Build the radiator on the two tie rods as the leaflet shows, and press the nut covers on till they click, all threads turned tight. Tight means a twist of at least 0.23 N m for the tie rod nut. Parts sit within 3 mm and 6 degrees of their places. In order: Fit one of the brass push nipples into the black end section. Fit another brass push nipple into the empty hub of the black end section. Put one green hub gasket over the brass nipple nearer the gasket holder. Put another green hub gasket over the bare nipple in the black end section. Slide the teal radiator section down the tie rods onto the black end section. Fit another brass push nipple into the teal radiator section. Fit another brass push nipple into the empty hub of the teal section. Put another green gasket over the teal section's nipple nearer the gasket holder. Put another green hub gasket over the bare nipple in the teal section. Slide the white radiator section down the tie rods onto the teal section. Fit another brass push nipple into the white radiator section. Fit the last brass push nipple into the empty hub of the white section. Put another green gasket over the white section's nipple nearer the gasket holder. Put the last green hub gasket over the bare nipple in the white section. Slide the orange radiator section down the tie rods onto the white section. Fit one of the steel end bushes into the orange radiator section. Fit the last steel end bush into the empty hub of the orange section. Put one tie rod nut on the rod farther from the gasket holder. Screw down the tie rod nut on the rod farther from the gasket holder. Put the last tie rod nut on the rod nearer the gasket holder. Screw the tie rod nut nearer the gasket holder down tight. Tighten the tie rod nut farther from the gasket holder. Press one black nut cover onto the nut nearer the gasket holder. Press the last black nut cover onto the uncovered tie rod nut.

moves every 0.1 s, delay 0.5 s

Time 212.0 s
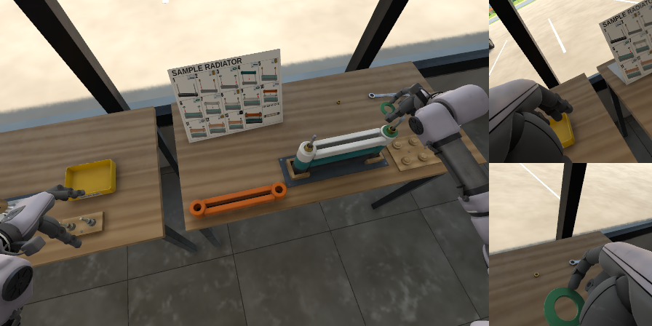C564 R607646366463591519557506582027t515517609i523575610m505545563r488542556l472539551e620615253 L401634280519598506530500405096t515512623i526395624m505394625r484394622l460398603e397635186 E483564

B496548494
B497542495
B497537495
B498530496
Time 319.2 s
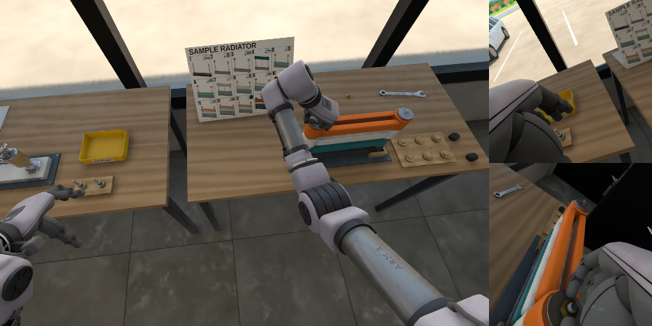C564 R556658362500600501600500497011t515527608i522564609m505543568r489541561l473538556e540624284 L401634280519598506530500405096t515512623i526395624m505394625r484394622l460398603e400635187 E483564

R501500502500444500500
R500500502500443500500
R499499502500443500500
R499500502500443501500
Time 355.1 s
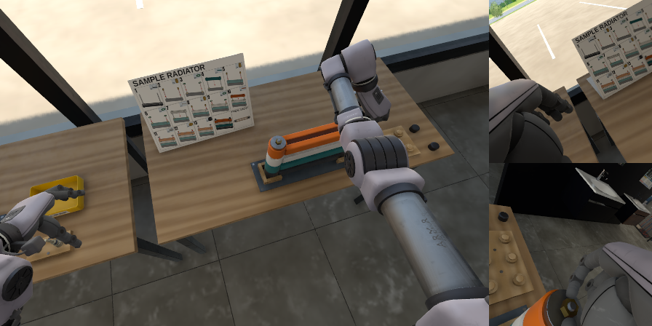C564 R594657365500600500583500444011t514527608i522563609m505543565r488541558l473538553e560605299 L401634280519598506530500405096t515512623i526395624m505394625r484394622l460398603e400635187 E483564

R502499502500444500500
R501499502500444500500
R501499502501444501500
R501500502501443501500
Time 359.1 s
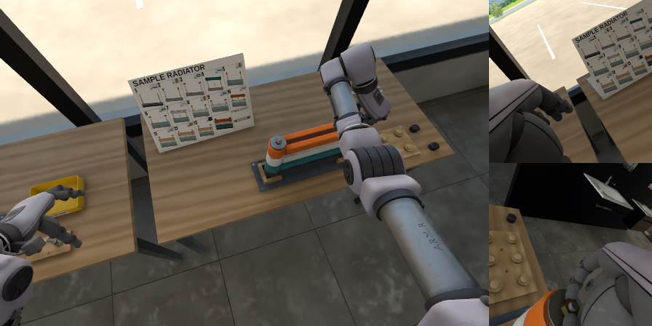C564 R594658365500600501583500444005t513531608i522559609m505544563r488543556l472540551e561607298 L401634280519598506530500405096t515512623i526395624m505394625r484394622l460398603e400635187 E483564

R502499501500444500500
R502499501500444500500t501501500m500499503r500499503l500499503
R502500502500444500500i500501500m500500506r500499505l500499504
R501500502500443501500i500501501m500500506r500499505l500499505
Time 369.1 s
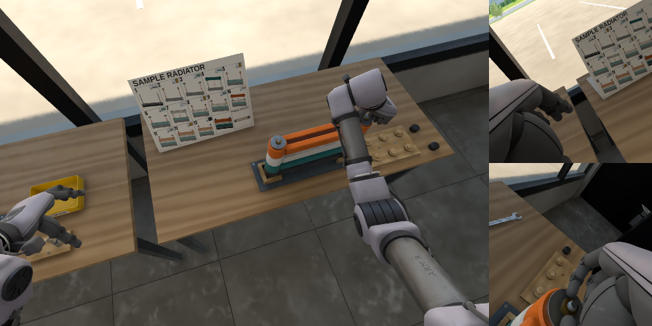C564 R595658365501600499589500546010t515528608i522564609m505543574r489540566l473537559e572631278 L401634280519598506530500405096t515512623i526395624m505394625r484394622l460398603e400635187 E483564

R499500502500444502500
R500500502500444502500
R500499502500444502500
R500499502499445502500
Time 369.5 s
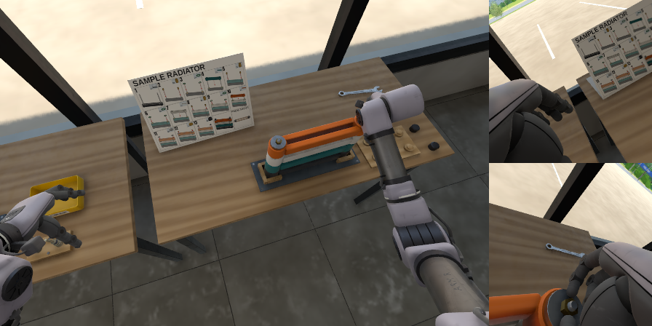C564 R595658366501600499518501598011t516528608i522564609m505543574r489540566l473537559e597632264 L401634280519598506530500405096t515512623i526395624m505394625r484394622l460398603e400635187 E483564

R499499502499447502500t500501500i500499501
R498499501500458501500t500505500i500496500
R497499500500472501500i500495500
R499500499500492500500i500495500
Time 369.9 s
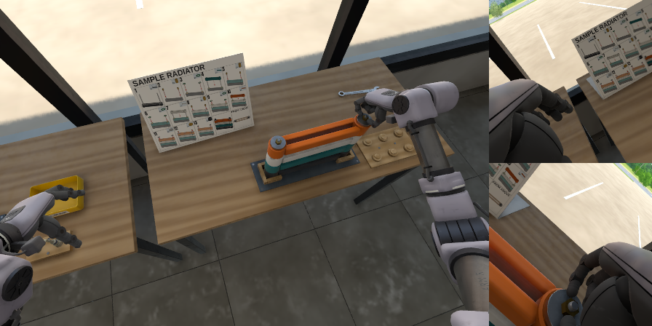C564 R595658367502600500450501586010t516528608i522564609m505543574r489540566l473537559e607624266 L401634280519598506530500405096t515512623i526395624m505394625r484394622l460398603e400635187 E483564

R500500500500511500500t500498500i500495500
R502501500500531499500t500499499i500499499
R502501499500546500500t501503498i500497498m500500499r500500499
R502501498500553500500t501507497i499495497m500500497r500500497l500500498
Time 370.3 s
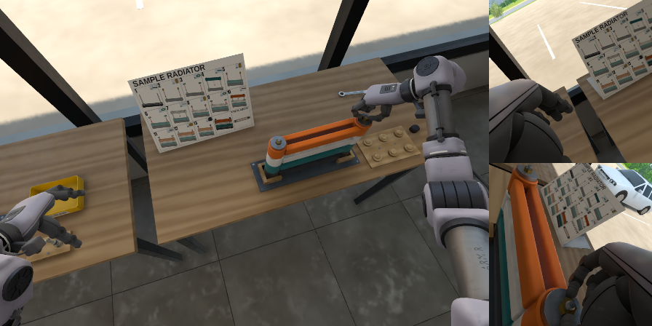C564 R594658367500600500407500537007t516531608i522561610m505543574r489540566l473537559e600613282 L401634280519598506530500405096t515512623i526395624m505394625r484394622l460398603e400635187 E483564

R501500499501556500500t501509497i499492496
R501500499501556500500m500500497r500500497l500500497
R501500499501557500500t502508497m500500497r500500497
R501500499501558500500i499492496m500500497l500500498
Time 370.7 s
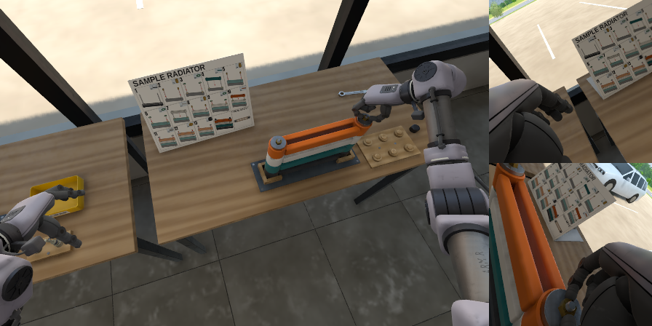C564 R595658367501600499418501558007t515529608i522559610m505543574r489540566l473537559e602615279 L401634280519598506530500405096t515512623i526395624m505394625r484394622l460398603e400635187 E483564

R500499499501557499500m500500497r500500497l500500498
R500499498501558499500m500500497l500500498
R500500499500557499500m500500497r500501497l500501498
R499500499500557499500
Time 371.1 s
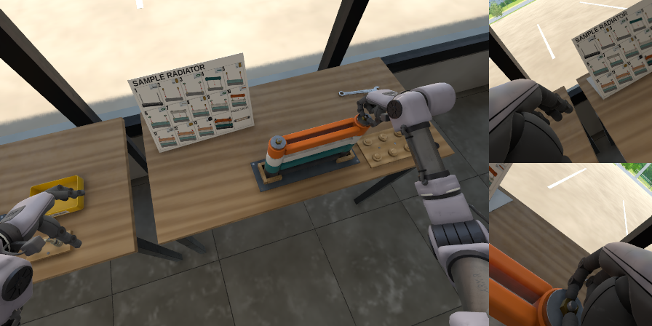C564 R595658367500600499483501599004t514532608i522558609m505544570r489540562l473537556e606625265 L401634280519598506530500405096t515512623i526395624m505394625r484394622l460398603e400635187 E483564

R498499499500558499500m500501497r500501498l500501498
R498499499500558499500
R498499499499557499500
R498499500499553499500r500502499l500501499
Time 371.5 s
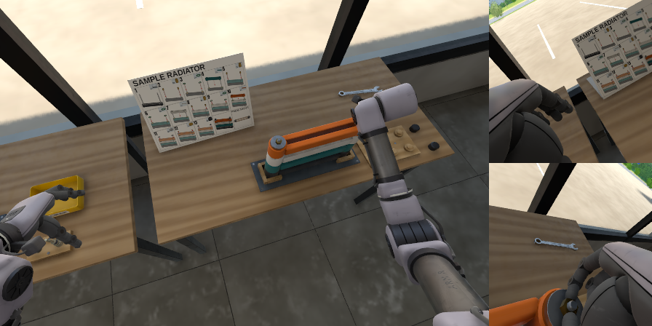C564 R595658366499600500560501580004t515532608i522558609m505544566r489540559l473538554e589634267 L401634280519598506530500405096t515512623i526395624m505394625r484394622l460398603e400635187 E483564

R498499500499550499500
R498499500499542499500t502504499i500496498r500501500
R499499500499530499500t501500500i500499500r500498501l500499501
R499499500499514499500t500499500i500501500
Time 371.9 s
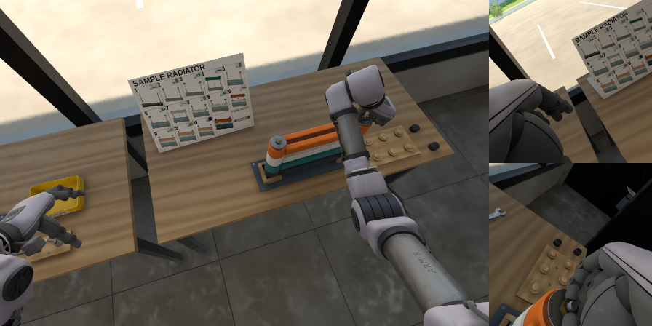C564 R595658365499600501600501502005t514532608i522558609m505545563r488542556l473539552e567626284 L401634280519598506530500405096t515512623i526395624m505394625r484394622l460398603e400635187 E483564

R500500500500495500500t500499500
R500500500500477500500t500499500i500501499
R501500499500462500500t500498500
R501500500500452500500t500496500i500503500
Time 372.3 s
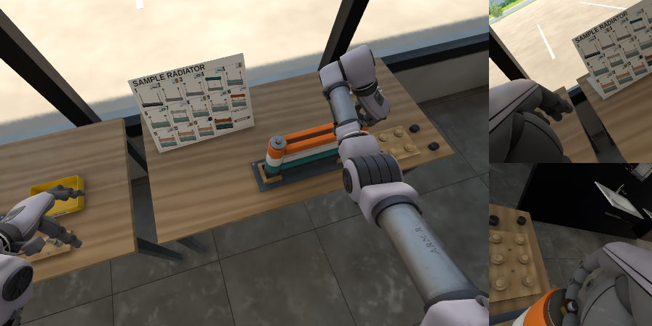C564 R594658365500600500584500446005t514531608i522558609m505545563r488543556l472539551e560607298 L401634280519598506530500405096t515512623i526395624m505394625r484394622l460398603e400635187 E483564

R502501500500446500500t500498500i500503500
R502500501500444500500
R502500501500443500500
R502500501500443500500t501501500i500501500m500500502r500500501l500500501
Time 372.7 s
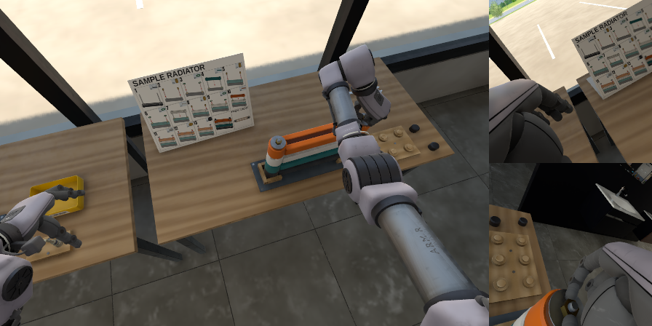C564 R594658365500600500592500462008t514530608i522560609m505545563r488541557l473539552e561612295 L401634280519598506530500405096t515512623i526395624m505394625r484394622l460398603e400635187 E483564

R501500502500443500500i500501500m500499504r500499503l500499503
R500500502500442501500
R500500502500444501500r500500502
R500500502500443501500m500500501r500500501
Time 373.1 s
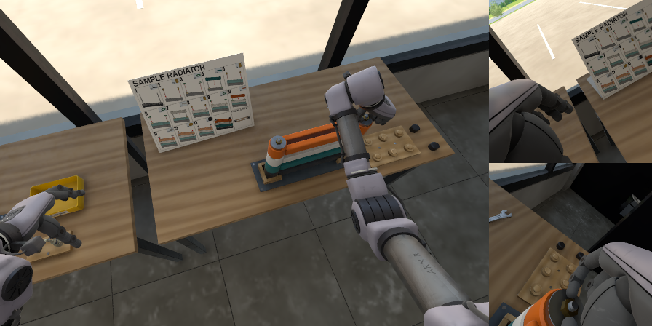C564 R595658366500600500593500536011t514527608i522563609m505545563r488541557l473539552e570630279 L401634280519598506530500405096t515512623i526395624m505394625r484394622l460398603e400635187 E483564

R500500502500443502500
R499500502499444502500
R499500502499444502500i500501501
R499500502500444502500
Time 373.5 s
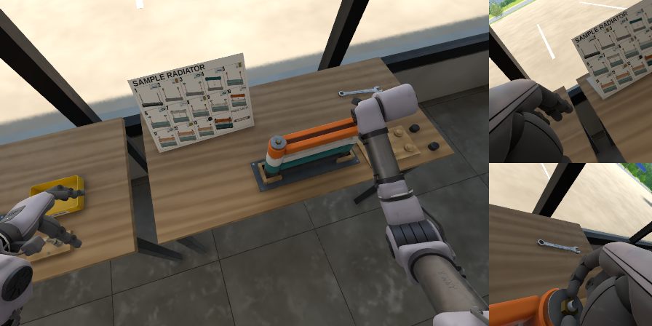C564 R595658366502600499529500596010t515528608i522564609m505544567r489540560l473538555e594633265 L401634280519598506530500405096t515512623i526395624m505394625r484394622l460398603e400635187 E483564

R500500502500444502500
R499500501500451501500t501503501i500498501m500500507r500500506l500500505
R497500500500465501500t501505501i500496501
R498500499500478500500i499495500l500500503
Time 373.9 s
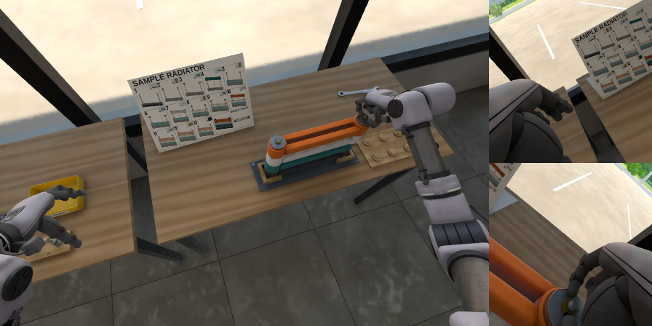C564 R595658367502600499460502592010t515528608i522564609m505544567r489540560l473538555e606625265 L401634280519598506530500405096t515512623i526395624m505394625r484394622l460398603e400635187 E483564

R499500499t500499500i500495500
Ri500497500
R500501500499500500500t500502498i500498498
Rt501507497i500496497m500500497r500500497l500500498
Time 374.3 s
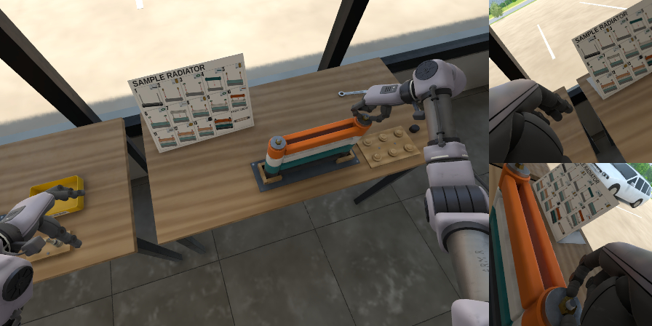C564 R594658367500600500407500537007t516531609i522562610m505543573r489540565l473537559e599612283 L401634280519598506530500405096t515512623i526395624m505394625r484394622l460398603e400635187 E483564

R500500500t501509496i499494496
R500500500500503500500t501508497m500500497r500500497l500500497
R501499500500511500500t501508497i499492496m500500497r500500497
R502500501500524499500m500500497l500500498
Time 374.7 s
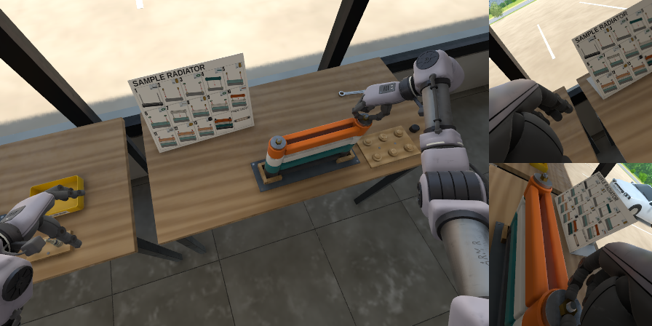C564 R594658367500600500404500529007t515529609i522558610m505544574r489540566l473537559e597611286 L401634280519598506530500405096t515512623i526395624m505394625r484394622l460398603e400635187 E483564

R503500500500539499500m500500497r500500497l500500498
R502500500501550499500m500500497r500501497l500500498
R502500499501555500500
R501500499501556500500m500500497r500501497l500501498
